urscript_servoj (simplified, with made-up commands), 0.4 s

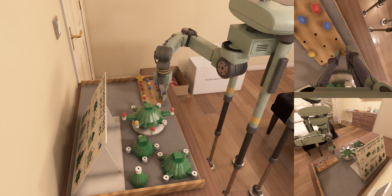R joints 76 93 -79 134 100 -96 0, 559 -50 59, 0 0 -100, -86 51 0, 17. Torso joints 598. Base. Camera 798 901 756, -13 -80 -59, -99 16 0
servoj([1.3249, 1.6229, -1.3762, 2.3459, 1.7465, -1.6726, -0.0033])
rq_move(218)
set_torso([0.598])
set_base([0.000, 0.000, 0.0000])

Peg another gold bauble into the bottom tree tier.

servoj([1.1726, 1.7137, -1.2857, 2.2621, 1.8675, -1.6956, 0.0901])
rq_move(230)
set_base([0.000, 0.000, -0.0002])
